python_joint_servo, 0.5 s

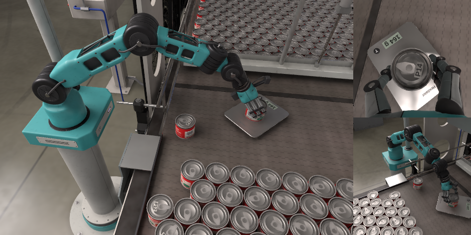R joints -6 55 64 -4 27 87, 761 102 69, 55 13 -82, 21 -98 -1, 71, tips 0 -44 122, 19 38 124, 0 42 124, -19 39 124. Camera 569 -644 726, -11 69 -71, 99 15 -1
arm.servo_j([-0.108, 0.955, 1.121, -0.075, 0.464, 1.522])
arm.gripper.move(0.071)
arm.move_thumb(0.000, -0.044, 0.122)
arm.move_index(0.019, 0.038, 0.124)
arm.move_middle(0.000, 0.042, 0.124)
arm.move_ring(-0.019, 0.039, 0.124)

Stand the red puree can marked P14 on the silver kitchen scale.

arm.servo_j([-0.108, 0.958, 1.122, -0.077, 0.461, 1.523])
arm.gripper.move(0.082)
arm.move_thumb(0.000, -0.051, 0.122)
arm.move_index(0.019, 0.046, 0.124)
arm.move_middle(0.000, 0.049, 0.124)
arm.move_ring(-0.019, 0.047, 0.124)
